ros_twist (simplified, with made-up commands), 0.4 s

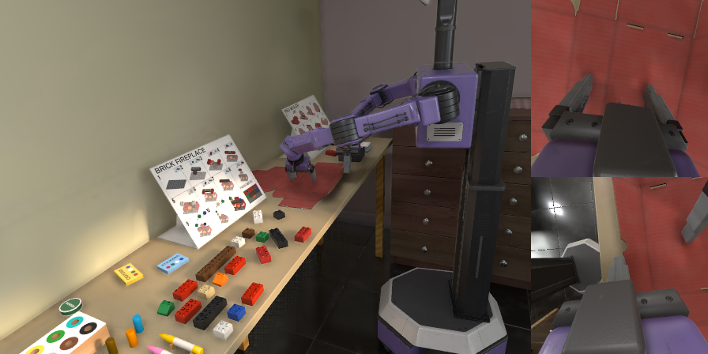R 392 -14 52, 3 50 -87, 100 -7 -1, 0. L 580 10 20, -4 -51 -86, -100 9 0, 93. Base. Camera 167 1484 624, 35 -87 -36, -94 -33 -10

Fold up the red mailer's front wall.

right_twist: {linear: {x: 0.048, y: -0.005, z: 0.024}, angular: {x: 0.00, y: 0.00, z: 0.00}}
right_gripper: {position: 0.000}
left_twist: {linear: {x: 0.000, y: 0.000, z: 0.000}, angular: {x: 0.00, y: 0.00, z: 0.00}}
left_gripper: {position: 0.094}
cmd_vel: {linear: {x: 0.000, y: 0.000}, angular: {z: 0.000}}
